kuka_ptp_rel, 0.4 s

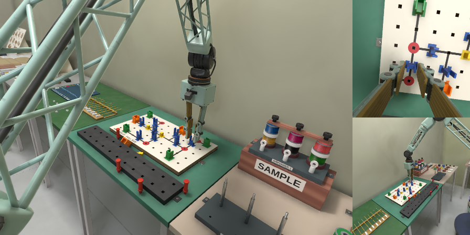R joints -17 41 99 0 40 17, 794 235 52, 0 0 -100, 0 100 0, 31. Torso joints 57. Base. Camera 103 -249 530, 69 58 -43, 67 -74 7

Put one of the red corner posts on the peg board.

PTP_REL {A1 -0.13, A2 -2.49, A3 1.14, A4 -0.03, A5 1.32, A6 0.15}
